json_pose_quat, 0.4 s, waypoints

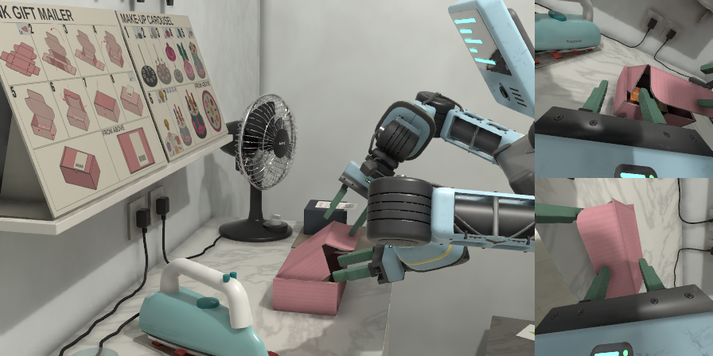R 537 -88 166, 53 13 -84, 85 -2 53, 52. L 518 42 107, 94 -9 -32, -3 -98 18, 55. Base. Camera 388 1389 558, 20 -96 -20, -98 -21 1
{"right": {"position": [0.537, -0.088, 0.166], "rotation": [0.147, 0.672, 0.684, 0.243], "gripper": 0.052}, "left": {"position": [0.518, 0.042, 0.107], "rotation": [0.083, 0.812, 0.037, 0.577], "gripper": 0.055}, "base": [0.000, 0.000, 0.000]}

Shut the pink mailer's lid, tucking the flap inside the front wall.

{"right": {"position": [0.537, -0.088, 0.165], "rotation": [0.148, 0.672, 0.684, 0.243], "gripper": 0.053}, "left": {"position": [0.543, 0.086, 0.120], "rotation": [0.184, 0.903, 0.001, 0.388]}, "base": [0.001, 0.000, 0.000]}
